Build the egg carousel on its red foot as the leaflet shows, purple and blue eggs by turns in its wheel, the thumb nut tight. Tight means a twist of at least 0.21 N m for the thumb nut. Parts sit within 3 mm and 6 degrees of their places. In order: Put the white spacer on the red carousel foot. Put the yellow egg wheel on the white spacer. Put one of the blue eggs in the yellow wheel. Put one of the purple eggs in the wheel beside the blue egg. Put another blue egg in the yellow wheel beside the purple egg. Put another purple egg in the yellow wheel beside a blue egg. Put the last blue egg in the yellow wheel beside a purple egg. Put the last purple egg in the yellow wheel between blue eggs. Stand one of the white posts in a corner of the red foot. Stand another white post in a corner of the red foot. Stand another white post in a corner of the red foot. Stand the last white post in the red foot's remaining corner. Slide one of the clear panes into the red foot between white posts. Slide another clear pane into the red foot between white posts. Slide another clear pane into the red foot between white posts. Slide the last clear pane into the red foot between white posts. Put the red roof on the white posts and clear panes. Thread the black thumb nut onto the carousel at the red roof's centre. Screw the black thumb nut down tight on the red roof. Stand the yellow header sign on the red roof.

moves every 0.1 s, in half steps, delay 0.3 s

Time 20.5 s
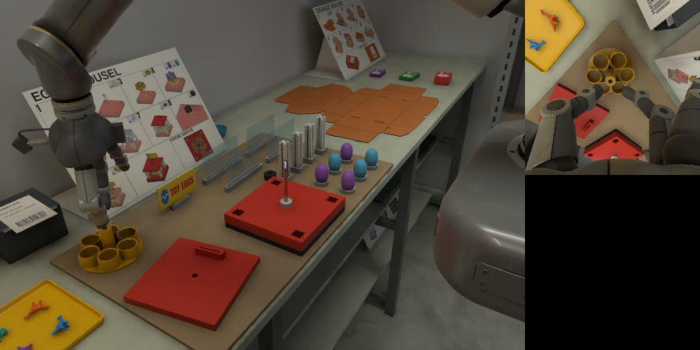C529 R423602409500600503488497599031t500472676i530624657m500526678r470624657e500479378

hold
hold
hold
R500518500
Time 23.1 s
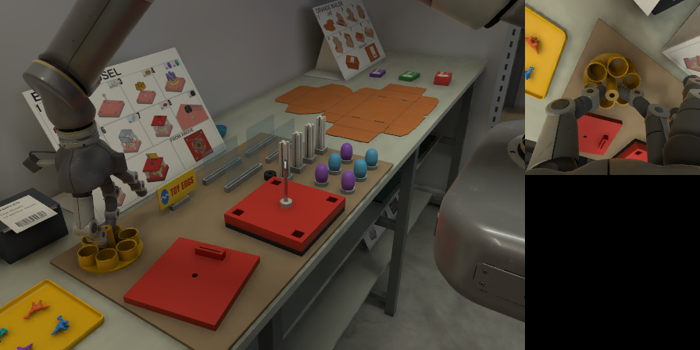C529 R422612408500600503509497600015t500479675i530614665m500517677r470615664e497484377

R590450525500494498500i500492505r500492505
R592458524500494498500i500492504r500492504
R594460526500494498500r500492504e565440512
R596460526
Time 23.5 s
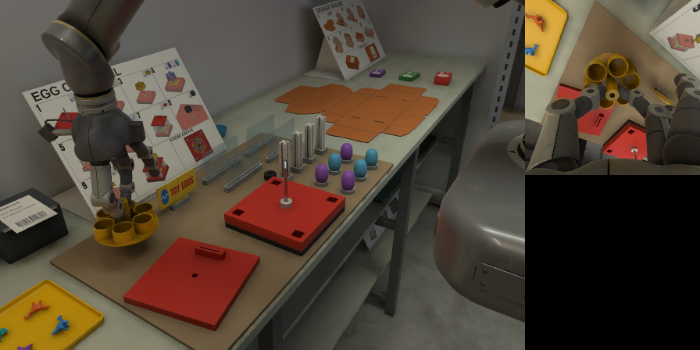C529 R434599412500600504507496600015t500479675i530604672m500517678r470606670e506470377

R596460526498496498500i500497501r500496502
R594460524498494498500
R594460526500494498500
R594460526500494498500
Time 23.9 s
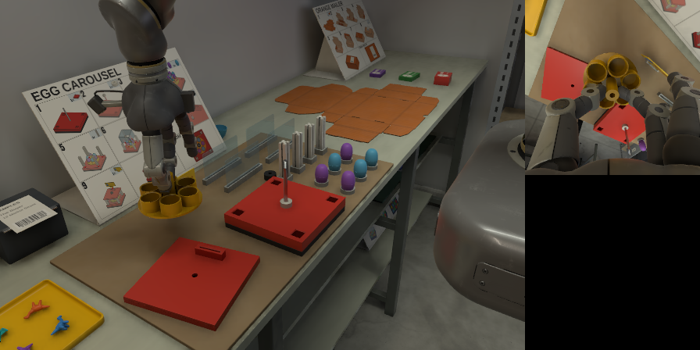C529 R454590417499600504503496600015t500479675i530597676m500517678r470597675e520456378

R596460526500494498500
R594462526500494498500
R594462526498496498500
R590472525498496498500
